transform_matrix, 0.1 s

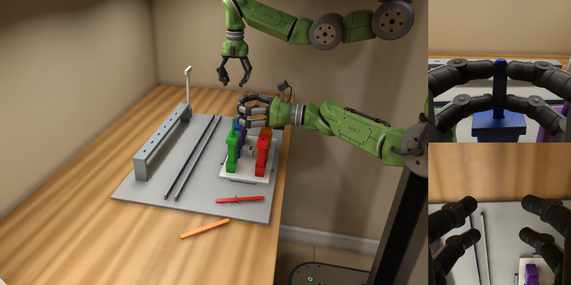R 508 -304 139, 0 0 -100, -100 1 0, 41, tips 19 -28 147, 18 29 147, -18 28 146, -18 -29 146. L 443 0 166, 100 -8 -3, -8 -100 2, 8, tips 18 12 129, 18 -12 130, -18 -13 131, -18 12 131. Base. Camera 297 865 549, 21 -85 -49, -97 -24 0
right matrix: -0.011 -1.000 -0.003 0.508 -1.000 0.011 0.004 -0.304 -0.004 0.003 -1.000 0.139; gripper: 0.041; thumb: 0.019 -0.028 0.147; index: 0.018 0.029 0.147; middle: -0.018 0.028 0.146; ring: -0.018 -0.029 0.146
left matrix: 0.029 -0.075 0.997 0.443 0.015 -0.997 -0.076 0.000 0.999 0.017 -0.027 0.166; gripper: 0.008; thumb: 0.018 0.012 0.129; index: 0.018 -0.012 0.130; middle: -0.018 -0.013 0.131; ring: -0.018 0.012 0.131
base: 0.000 0.000 0.000

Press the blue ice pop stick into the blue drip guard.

right matrix: -0.011 -1.000 -0.003 0.508 -1.000 0.011 0.003 -0.304 -0.003 0.003 -1.000 0.139; thumb: 0.019 -0.029 0.146
left matrix: 0.030 -0.076 0.997 0.443 0.015 -0.997 -0.077 -0.001 0.999 0.017 -0.029 0.154; gripper: 0.000; thumb: 0.018 0.008 0.127; index: 0.018 -0.002 0.124; middle: -0.018 -0.002 0.125; ring: -0.018 0.001 0.125
